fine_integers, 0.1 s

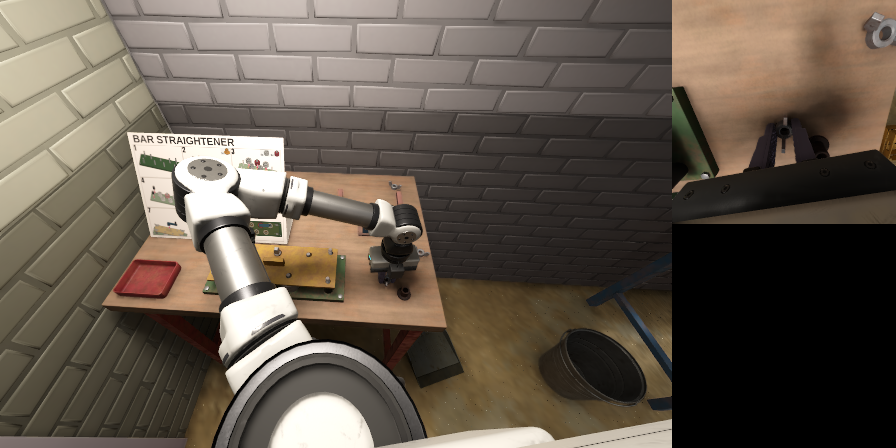R 559 -190 15, 0 0 -100, -7 -100 0, 21. Base. Camera 247 -10 629, 64 -9 -76, -13 -99 0
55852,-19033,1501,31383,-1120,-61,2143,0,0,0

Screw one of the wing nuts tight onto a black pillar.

55852,-19033,3001,31387,-984,-61,0,9,6,0
